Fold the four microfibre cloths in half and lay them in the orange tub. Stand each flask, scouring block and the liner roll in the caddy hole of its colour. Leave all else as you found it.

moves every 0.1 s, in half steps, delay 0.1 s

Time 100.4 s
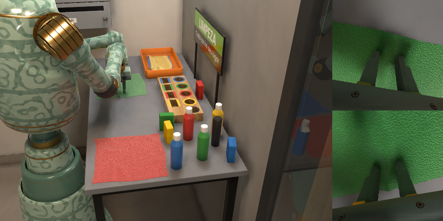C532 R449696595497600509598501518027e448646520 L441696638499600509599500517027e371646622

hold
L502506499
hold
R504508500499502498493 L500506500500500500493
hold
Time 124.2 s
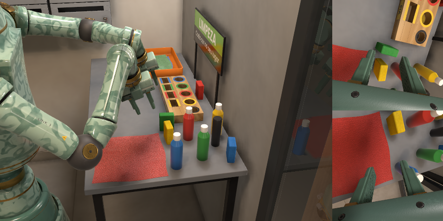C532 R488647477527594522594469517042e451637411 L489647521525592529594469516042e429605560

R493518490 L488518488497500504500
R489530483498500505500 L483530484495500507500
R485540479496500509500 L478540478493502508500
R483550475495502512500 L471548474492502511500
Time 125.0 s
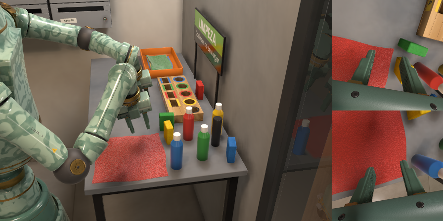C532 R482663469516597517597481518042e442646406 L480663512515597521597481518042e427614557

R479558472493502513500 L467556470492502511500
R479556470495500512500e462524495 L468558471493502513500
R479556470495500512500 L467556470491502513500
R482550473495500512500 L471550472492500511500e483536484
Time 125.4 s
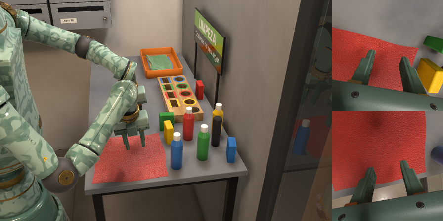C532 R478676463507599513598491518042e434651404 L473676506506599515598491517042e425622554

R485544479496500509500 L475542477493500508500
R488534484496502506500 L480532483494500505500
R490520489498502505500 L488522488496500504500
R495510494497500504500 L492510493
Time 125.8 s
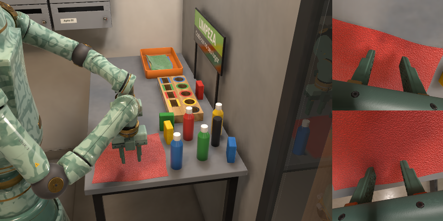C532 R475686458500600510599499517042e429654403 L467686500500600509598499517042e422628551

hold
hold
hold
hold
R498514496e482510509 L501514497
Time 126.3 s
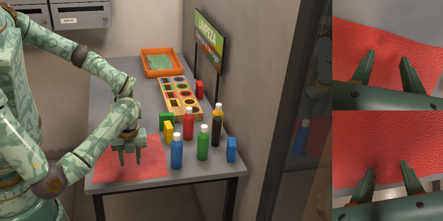C532 R474688457498600508599500517042e428654402 L466687500498600508598500517042e421629551

R499528494e466516517 L503528496
R499532494e463516520 L502534495
R497530495 L502530495
R498518496 L501518497
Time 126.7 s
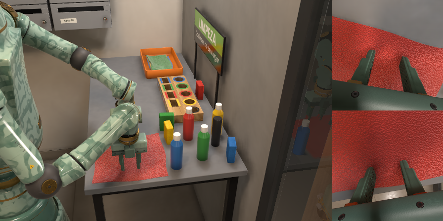C532 R474693456498600509599500517042e423657406 L467693499498600508598500517042e421631548

hold
hold
L500498500
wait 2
R499502498 L500500500
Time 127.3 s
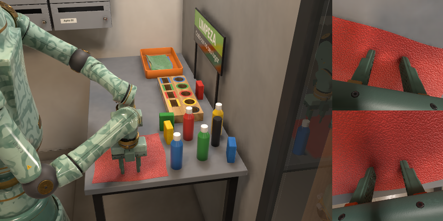C532 R474695455498600509599500517042e421658406 L467695498498600508598500517042e420632547

R500504500 L500504500
R498504501 L497506499
R498506501 L498506501
L500506500
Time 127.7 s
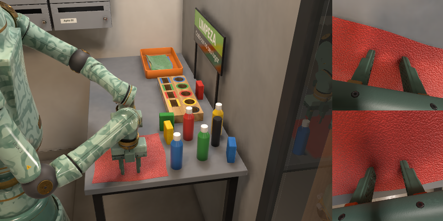C532 R474696455498600509599500517042e421658407 L467696498498600508598500517042e420632547

L500508500
R498506501502500499500
L498506501
hold
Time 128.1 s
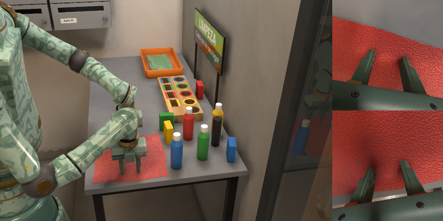C532 R474696455499600509599500517042e420658407 L467696498498600508598500517042e420632547

hold
R498506501500500500490 L500506500500500500490
R498506501500500500490 L500506500502500499490
hold
R503506501502500499503 L501504502500500500503
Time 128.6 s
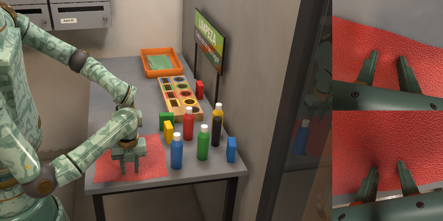C532 R473696455498600509599500517032e420658407 L467696498499600508599500517032e420632547

R503506501502500499494 L501504502500500500495
L498506501
R500504500
hold
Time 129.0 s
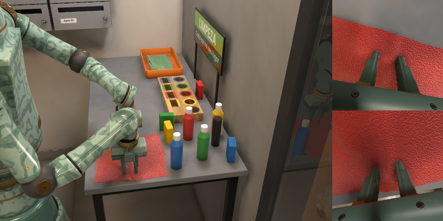C532 R474696455498600509599500517027e420658407 L467696498499600508599500517027e420632547

R502506499500500500492 L501506502500500500490
L501506502500500500490
hold
hold
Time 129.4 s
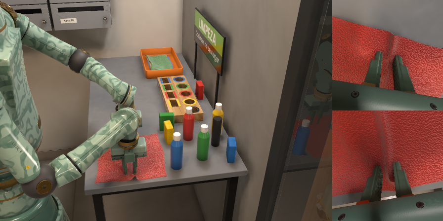C532 R474696455498600509599500517020e420658407 L467696498499600508599500517018e420632547

R500506500499500498493 L501504502502500499494
hold
L501506502
hold
R502506499500500500494 L501506502500498500494
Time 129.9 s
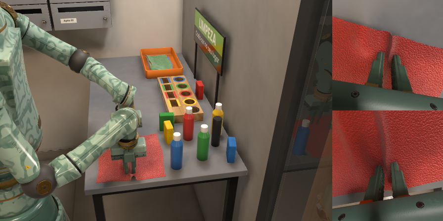C532 R473696455499600509599500517013e420658407 L467696498499600508599500517013e420632547

hold
R500508500500500500503
L501506502500500500503
R500506500500500500495 L501506502500500500495
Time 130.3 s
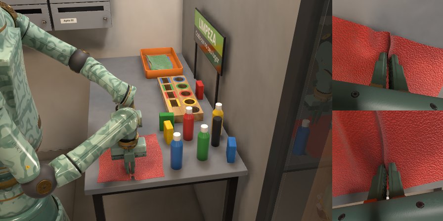C532 R474696455499600509599500517006e420658407 L467696498499600508598500517006e420632547

hold
L499506503503500501500
hold
hold
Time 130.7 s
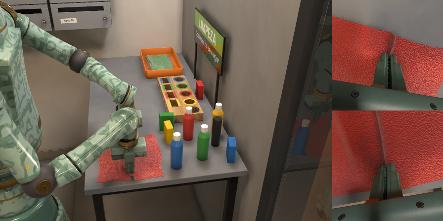C532 R474696456499600509599500517002e420658407 L467696498499600508599500517002e420632547

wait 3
R500498500 L499496503500500500500
R500486500 L499484503
R500468500501498497500 L498466501501500497500
R499454498 L497452499503500496500
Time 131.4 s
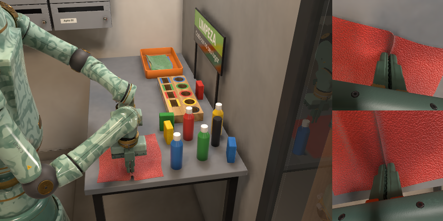C532 R474694456499600509599499517002e421658407 L467693498499600508599499517002e420632548

R499442498500500496500 L499442498503500496500
R502438499502500495500 L502438499502500495500
R503436501503500492500e540478473 L503434501503500492500
R503432501504500489500e541478475 L501432502504498491500
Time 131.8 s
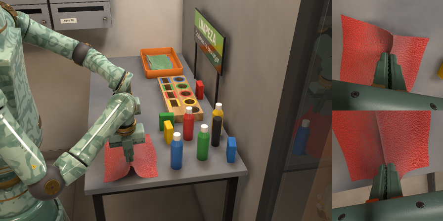C532 R474681456504599510598495518002e427655402 L467680498504599510598495517002e423626551

R505432502505500487500e533480481 L505434502506498486500
R509432504506500481500e527482487 L511432504509500482500
R512432505507500479500 L513432507511500481500
R514434506508500480500 L513434509510498479500
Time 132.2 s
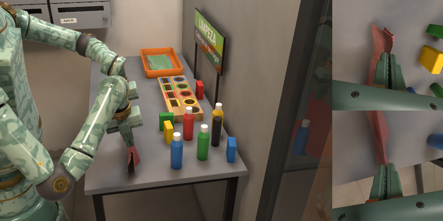C532 R476665456516598513597482517002e434650398 L469665499515598515597482517002e426618554

R517436507506498481500 L515436508510498479500
R516438510506498481500 L518438509510498484500
R519438515507498483500 L522438513509498487500
R521438521506498486500 L526436521509498487500e511460504
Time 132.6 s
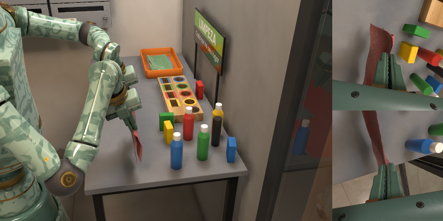C532 R479651458530594519593467517002e441646397 L473651501529593522593467517002e430608556

R522436527507498487500 L529438528509496487500
R525438532507498487500 L534440532509496487500
R529442535507498487500 L536442536509498487500
R530448539507498487500 L538446541509498487500
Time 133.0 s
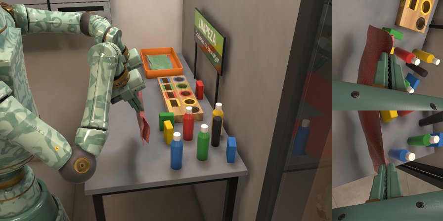C532 R485638465538589524589457516002e449640402 L480637507537588529589457516002e432598557

R529458539506498486500e511488539 L539458543509496487500
R529468539508498485500e503496541 L541468542509496487500
R529478539507502487500e495502545 L540480540508500489500
R529486539504506491500 L537488539507504492500
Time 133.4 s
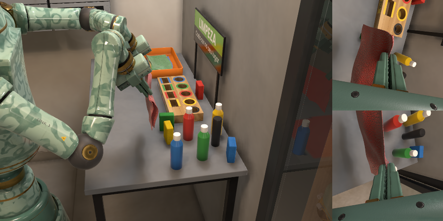C532 R492629474546584529584448515002e452636411 L489629516545582535584448515002e432594560

R529490539503508492500 L537492542504506491500
R529492539503508492500 L537494542504508491500
R529492541503508492500 L537492544505508493500e488522512
R528494542501508493500 L537492544504506494500
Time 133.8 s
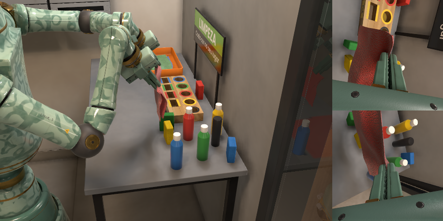C532 R498627482551581528582444510002e451636422 L497627524550579536582444509002e429598563

R529494544501510493500 L540494545503506492500
R530494547503510492500 L540494549504508491500
R531494549503508492500 L541494551505508493500
R531494549503508492500e489484550 L541494551504508494500
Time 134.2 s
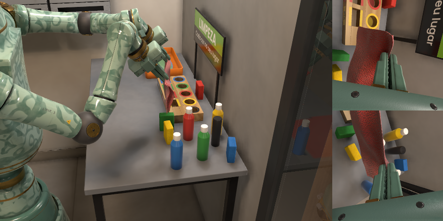C532 R505626493557578526580440503002e448634434 L507626536556575535579439503002e427601566

R530494552503508492500e490480547 L542494553503508492500
R531494554503508492500e490476547 L542494553504506491500
R530494556503510492500e501468538 L541494556505506493500
R532496556501510493500e512460528 L544494556505508493500
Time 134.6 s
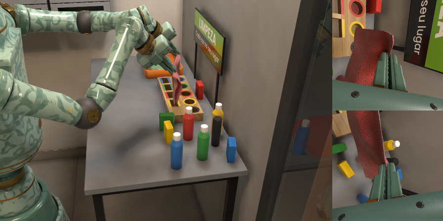C532 R513625505563574523577436497002e446629445 L516625548561571534577436497002e425600569

R535498556501508493500e512454528 L545496558503508492500
R534498559503508492500e507452532 L545496558503506492500
R529496555503506492500e504450534 L541494556504506494500
R526496547504506494500e498454532 L536496549504506494500
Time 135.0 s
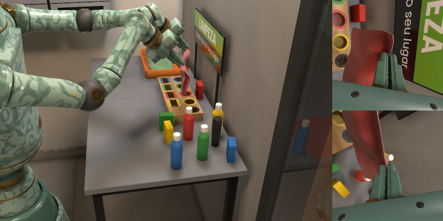C532 R520625518568571519573433491002e449618452 L526625560566568532573433491002e424599570

R520498535502504495500 L527496536504504494500
R512500523501504497500 L517498525
R505500511 L509496513501500497500
R501500502
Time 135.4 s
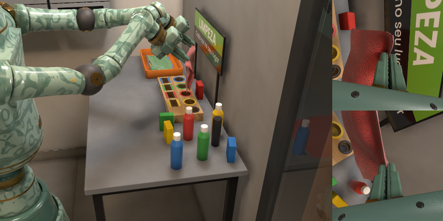C532 R524624526570569518571431488002e448609459 L532624568569565531571431488002e425598570

hold
hold
hold
hold
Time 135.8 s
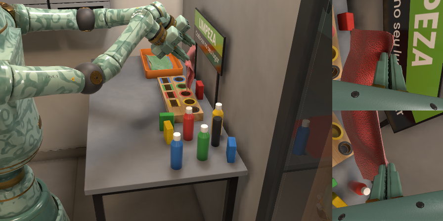C532 R525624526570569518571431488002e447609460 L532624568569565531571431488002e425598570

L499500498500500500500e503526487
Le504546476
Le504550471
Le505544469
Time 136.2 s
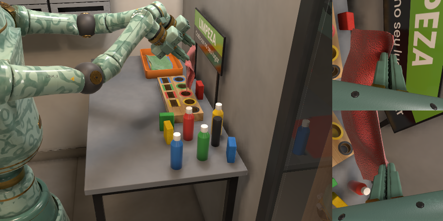C532 R525624526570569518571431488002e447608460 L532624568569565531571431488002e425603567

Le505542466
L500500500e506540463
Le508536458
Le508532454
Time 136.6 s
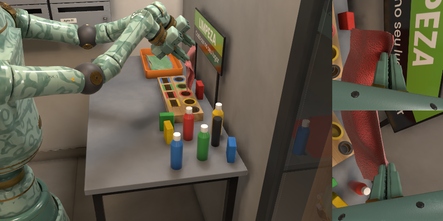C532 R525625526570569518571431488002e447609459 L532624568569565531571431488002e426612560

Le507528452
L497500499e508524454
Le505514466
L500500500
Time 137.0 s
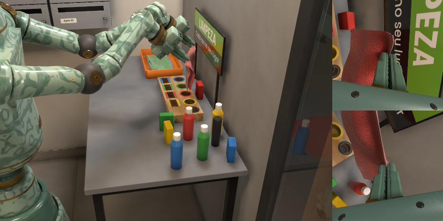C532 R525625526570569518571431488002e447609459 L532624568569565531571430488002e428618550

hold
hold
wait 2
L500498500500500500500
hold
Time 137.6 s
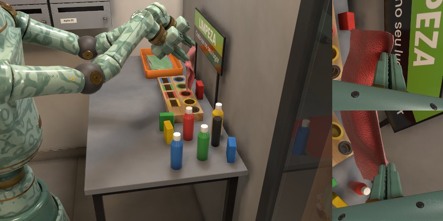C532 R525625526570569518571431488002e447608459 L532624568569565532571431488002e428619548

B502502502
B504505504
B506508506
L499500503 B508510507
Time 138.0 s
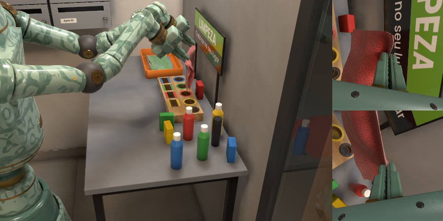C532 R525625529570569519571431489002e448608461 L532624571569565532571431489002e429619550

L498498501 B510513509
B512515512
B514517513
B516520515
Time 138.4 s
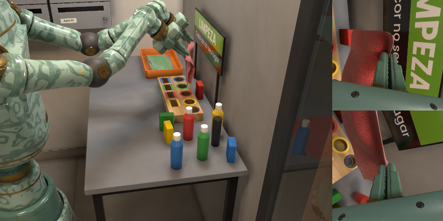C532 R526625541569569521572431491002e451608470 L531624583568565534571431491002e429619558

B517522516
B518523517
B519525519
B520526520
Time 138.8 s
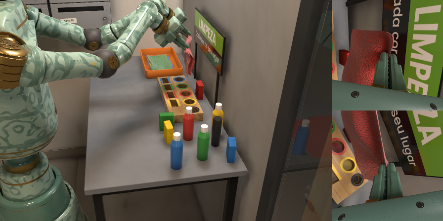C532 R526625561568569524572431495002e455608485 L529624603566565537572431495002e429619572

B521527520
B522528521
B522529522
B522529522
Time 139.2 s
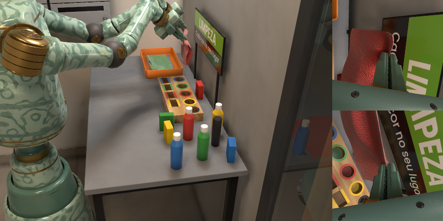C532 R525625585566569529572431499002e459608505 L526624628563565542572431499002e427619590

B522529522
B522528521
B522528521
B522528521
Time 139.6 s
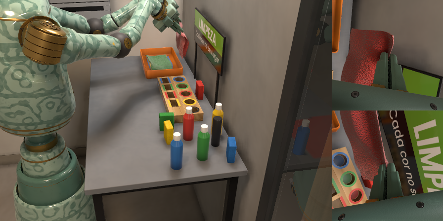C532 R523625611564569533572431504002e462608526 L520624653561565546572431504002e424619609

B521527520
B520525519
B518523518
B517522517
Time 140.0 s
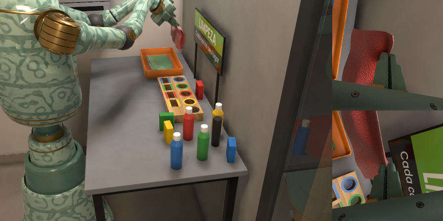C532 R519625634562569537572431509002e463608546 L514624677558565549571431508002e421619627

B516520515
B514518513
B512516512
B510514510
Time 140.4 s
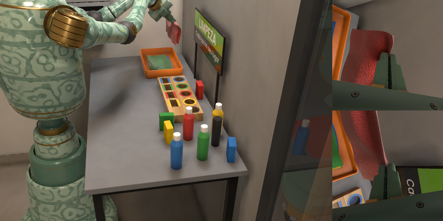C532 R515625651560569539571431512002e464608562 L508624693555565552571431512002e417619640

B509511508
B507508506
B505505504
B502503502
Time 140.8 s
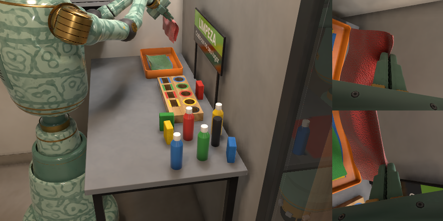C532 R513625660560569541571431513002e463608570 L505624702554565553571431513002e415619647

hold
hold
hold
hold
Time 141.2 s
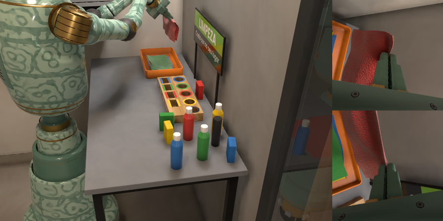C532 R513624660559569541571431513002e463608571 L505624702554565553571431513002e415619648

hold
hold
L499498498
hold
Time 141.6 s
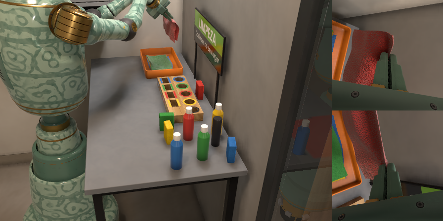C532 R513625660559569541571431513002e463609571 L505624702554565553571431513002e415619648

hold
hold
hold
hold
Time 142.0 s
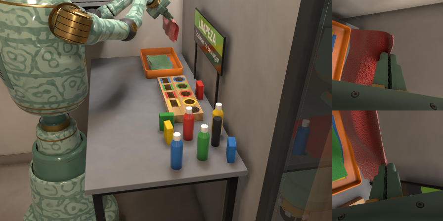C532 R513625660559569541571431513002e463609571 L505624702554565553571431513002e415619648

hold
hold
hold
hold
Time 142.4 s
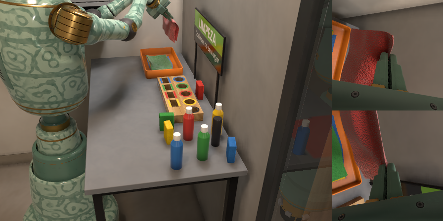C532 R513625660559569541571431513002e463609571 L505624702554565553571431513002e415619648

hold
hold
hold
R499504498 L498504501
R499510498 L498510501
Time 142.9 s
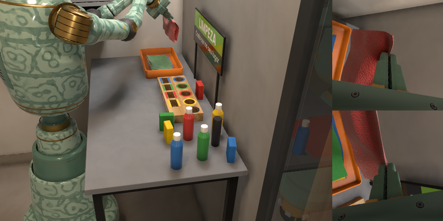C532 R513625660559569541571431513002e463609571 L505624702554565553571431513002e415619648

R499516498 L500516500
R499520498 L500522500
R499526498 L499528498
R499530498 L499530498
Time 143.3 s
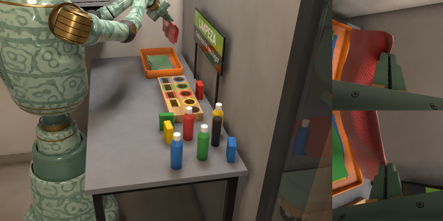C532 R513628660559569541571431513002e463610571 L505628702554565553571431513002e414620648

R501532497 L500532500500502500500
R501530497502500499500 L500532500
R501532497e503516492 L500532500
R501530497 L500532500
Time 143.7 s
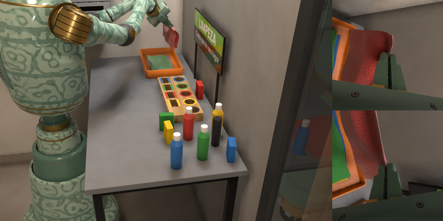C532 R513636660560569541571431513002e461614570 L505635702554565553571431513002e412623648

R501530497 L502532499
R499530498 L500532500
R499530498 L500532500
R499532498 L500530500
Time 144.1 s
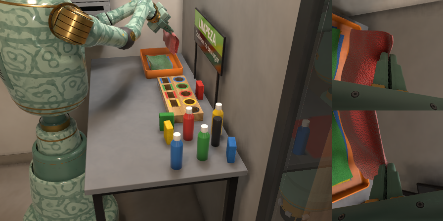C532 R513643660560569541571431513002e461617569 L505643702554565553571431513002e411625647

R499530498 L503530501
R502530499 L503532501
R502530499502500499500 L502530499
R501530497 L502530499
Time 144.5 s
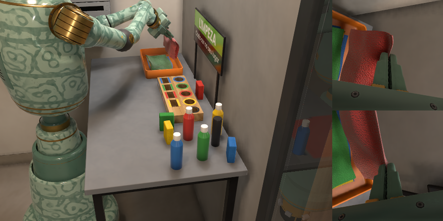C532 R514650660560569541571431513002e460619569 L506650702554565553571431513002e410627647

R504532498 L504532500501502497500
R506532499501500497500 L505532502
R507530501500500496500 L507532501501500497500
R509530500 L509530500500498496500
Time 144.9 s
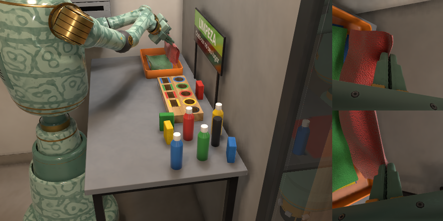C532 R514657660560568542570430512002e458620568 L507657702556565552570430512002e410628646

R505526497 L504526500
R496522497 L496522500
R482520495 L481520498501500502500
R470518495499500503500 L470516497500500504500
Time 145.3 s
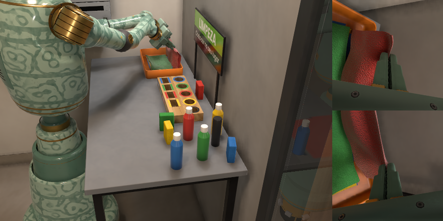C532 R515664660561567542569429512002e459619569 L508664702556564552569429512002e410628645

R468516494499500507500 L467518496499500507500
R470518495499500507500 L471520496499500507500
R475524495499500507500 L473522495499500507500
R475524495499500507500 L473524495499500507500
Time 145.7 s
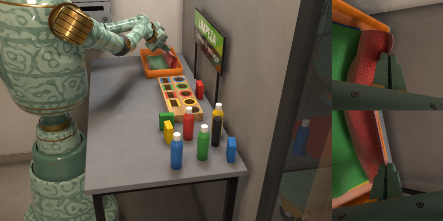C532 R510667659559569542572431512002e456624567 L502667701554566552572432512002e405633645

R472524494497500508500 L474524497499498507500
R475522495497500508500 L474522497500498509500
R475522495498500510500e502506495 L473522495500500509500
R474524493498500510500e502508495 L473522495498500510500
